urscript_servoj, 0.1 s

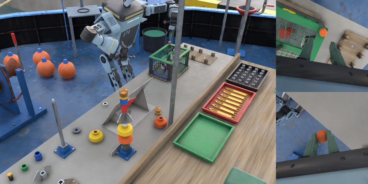R joints -29 112 18 138 -104 58 9, 293 -335 155, -1 1 -100, 82 -57 -2, 23. L joints 109 68 -88 125 96 -94 67, 370 305 267, -9 -1 -100, -17 99 0, 40. Torso joints 464. Base. Camera 1530 -1814 1300, -48 66 -58, 81 59 0
servoj([-0.4980, 1.9461, 0.3193, 2.4149, -1.8069, 1.0208, 0.1609]) # right
rq_move(203) # right
servoj([1.9059, 1.1826, -1.5324, 2.1756, 1.6774, -1.6436, 1.1646]) # left
rq_move(163) # left
set_torso([0.464])
set_base([0.000, 0.000, 0.0000])

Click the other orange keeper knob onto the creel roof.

servoj([-0.4985, 1.9470, 0.3198, 2.4144, -1.8066, 1.0206, 0.1611]) # right
rq_move(254) # right
servoj([1.8922, 1.2081, -1.5331, 2.2315, 1.5954, -1.6014, 1.1913]) # left
set_base([0.000, 0.000, -0.0001])
